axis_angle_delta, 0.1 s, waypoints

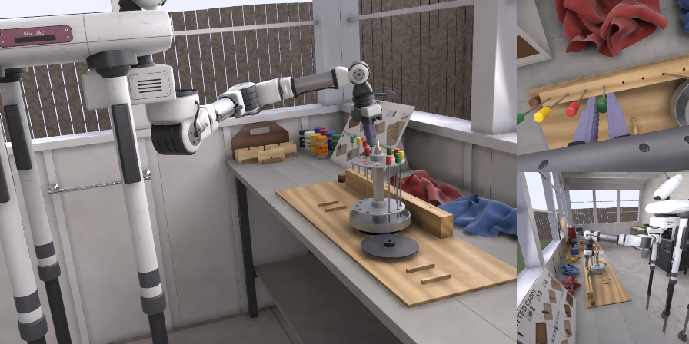R 865 126 1037, 17 0 -98, -1 -100 0, 13. Base. Camera 111 -1238 1376, 25 93 -26, 96 -28 -8

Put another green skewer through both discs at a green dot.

position: -0.1 -0.2 6.1; gripper: 0.8
base: 0.0 0.1 0.0
